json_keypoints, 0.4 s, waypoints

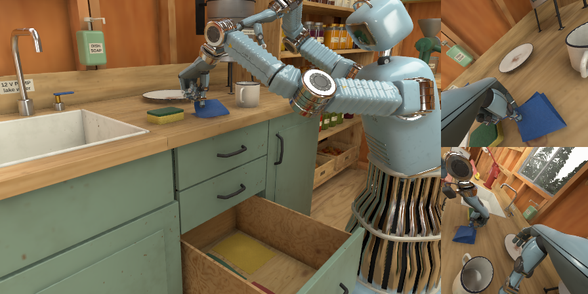R 589 -136 1073, 0 0 -100, 100 0 0, 108, tips 16 23 126, 25 155 127, 7 155 127, -11 156 122, -28 156 103. L 750 46 919, -12 14 -98, -64 75 18, 0, tips 17 -75 127, 18 -93 127, 7 -70 77, -9 -63 65, -21 -61 56. Camera 707 1047 1113, -2 -95 -32, -100 3 0
{"right": {"points": [588.7, -136.3, 1193.1, 524.6, -136.4, 1073.1, 652.6, -136.3, 1073.0], "thumb": [16.1, 22.8, 126.3], "index": [24.9, 155.3, 127.3], "middle": [6.5, 155.1, 127.3], "ring": [-11.4, 155.8, 122.5], "little": [-28.0, 155.9, 103.0]}, "left": {"points": [764.8, 29.2, 1037.0, 744.1, 53.6, 920.9, 756.8, 38.6, 917.2], "thumb": [17.5, -74.9, 127.1], "index": [18.2, -93.0, 127.4], "middle": [6.6, -70.3, 76.6], "ring": [-9.2, -62.9, 64.6], "little": [-20.8, -61.2, 56.2]}}

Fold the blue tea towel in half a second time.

{"right": {"points": [588.9, -136.1, 1192.7, 524.8, -136.2, 1072.8, 652.8, -136.1, 1072.7]}, "left": {"points": [765.6, 28.2, 1033.9, 746.1, 51.8, 917.5, 758.8, 36.8, 914.0], "thumb": [16.3, -78.4, 126.0], "index": [18.4, -90.0, 126.7], "middle": [6.7, -68.7, 74.0], "ring": [-10.1, -62.8, 64.6], "little": [-19.8, -60.9, 56.8]}}
